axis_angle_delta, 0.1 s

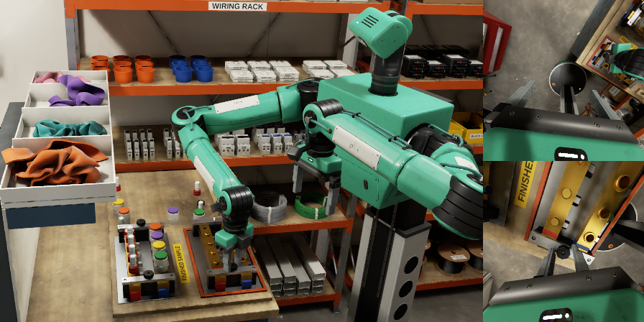R 471 -72 93, -1 -1 -100, -97 -25 1, 34. L 400 142 395, 0 0 -100, 0 -100 0, 110. Base. Camera 1224 999 1039, -52 -74 -43, -83 55 6

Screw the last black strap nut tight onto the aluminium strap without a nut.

right position: -0.1 -0.1 1.1; rotation: 0.95 -0.33 0.00 0.5
left position: 0.0 0.0 0.0; rotation: 0.25 -0.96 0.13 0.1
base: 0.0 0.0 0.0
